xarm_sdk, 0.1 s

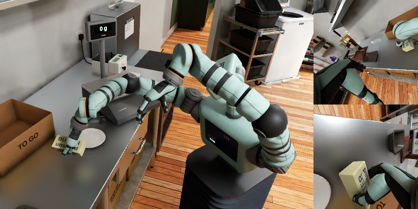R 686 -303 978, 7 -65 -76, 66 60 -45, 52, tips 14 8 104, 18 72 105, 4 73 105. L 506 -9 1241, 0 0 -100, -100 0 0, 81, tips 13 10 103, 18 -89 104, 3 -90 105. Camera 915 535 1701, -52 -67 -53, -82 57 8
right.set_servo_cartesian([686.0, -303.1, 977.9, -149.1, 28.2, 147.9])
right.set_gripper_position(545)
right.move_thumb(13.6, 8.3, 104.4)
right.move_index(18.1, 72.3, 105.4)
right.move_middle(3.6, 72.8, 105.2)
left.set_servo_cartesian([505.7, -8.6, 1240.7, 179.8, 0.1, -90.0])
left.set_gripper_position(850)
left.move_thumb(12.7, 10.3, 103.3)
left.move_index(17.8, -89.0, 104.3)
left.move_middle(3.4, -89.5, 105.3)

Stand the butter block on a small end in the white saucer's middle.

right.set_servo_cartesian([680.9, -306.0, 982.6, -142.1, 25.1, 157.0])
right.set_gripper_position(389)
right.move_thumb(12.9, 20.3, 103.4)
right.move_index(17.8, 63.9, 105.2)
right.move_middle(3.6, 68.5, 104.2)
left.set_servo_cartesian([505.5, -8.6, 1240.7, 179.9, 0.0, -90.0])
